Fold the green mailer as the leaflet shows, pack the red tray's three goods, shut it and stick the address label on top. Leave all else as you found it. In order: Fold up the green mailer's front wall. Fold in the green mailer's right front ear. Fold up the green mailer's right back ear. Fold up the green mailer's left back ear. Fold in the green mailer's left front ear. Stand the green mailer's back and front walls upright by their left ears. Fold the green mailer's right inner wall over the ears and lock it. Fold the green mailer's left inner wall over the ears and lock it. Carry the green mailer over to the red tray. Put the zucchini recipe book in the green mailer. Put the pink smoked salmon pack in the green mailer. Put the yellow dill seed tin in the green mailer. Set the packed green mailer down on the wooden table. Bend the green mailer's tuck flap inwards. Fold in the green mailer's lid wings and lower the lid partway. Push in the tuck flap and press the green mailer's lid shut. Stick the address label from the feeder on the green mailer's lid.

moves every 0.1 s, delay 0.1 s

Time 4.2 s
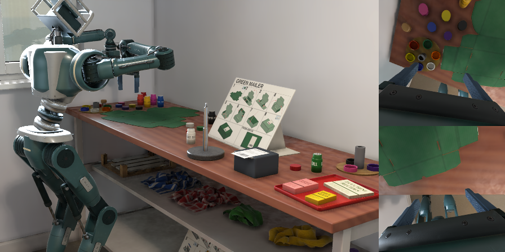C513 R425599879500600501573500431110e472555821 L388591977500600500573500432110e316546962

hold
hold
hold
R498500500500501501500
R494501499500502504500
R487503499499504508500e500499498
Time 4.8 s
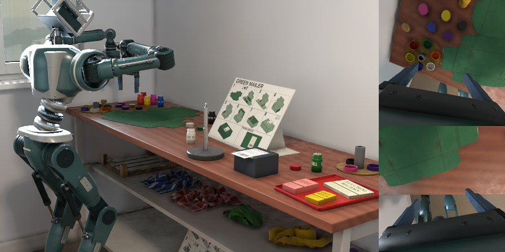C513 R425599879500600501572501431110e472555821 L389591977500600500573500432110e316546962

R480503498498508512500e500499498
R472501498497512516500e500499498
R466499497495515520500e500499497
R461496498493519524500e501499494
R457490500491523528500e500499494
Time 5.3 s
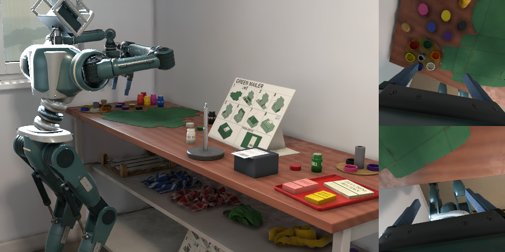C513 R412600877475597498557513419110e472555819 L389591977500600500573500432110e316546962

R456484504488527530500e501500493
R458477509485531532500e501501492
R463470516481535534500e501500491
R471466524477538536500e501502491
R481464533473540537500e501501492
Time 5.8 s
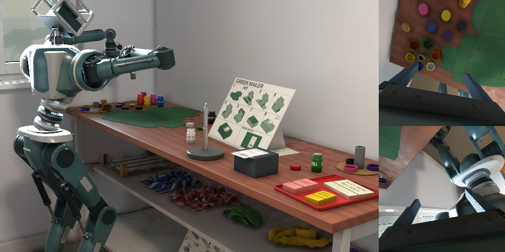C513 R389590881426567505498506400110e472554816 L389591977500600500573500432110e316546962

R494466541470541538500e501501492
R509471546467543538500e500502492
R524479549465543538500e500500491
R536490548465542537500e500501492
R547503545464542537500e500502492
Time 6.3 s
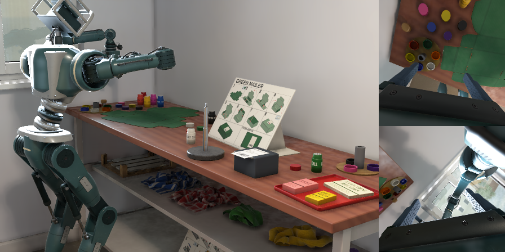C513 R389574903415521548452433444110e472554812 L389591977500600500573500432110e316546962

R553516538465542536500
R556526528466540533500
R555534517468537530500
R552538508471535528500
R546540499474532525500
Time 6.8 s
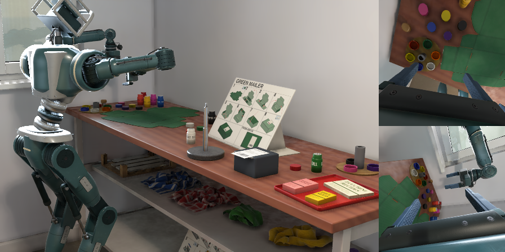C513 R414581921451521585492402520110e472554808 L389591977500600500573500432110e316546962

R538539492476528521500e500500494
R531535489479524517500
R523528488484519513500
R517522489488515510500
R511516492491510507500
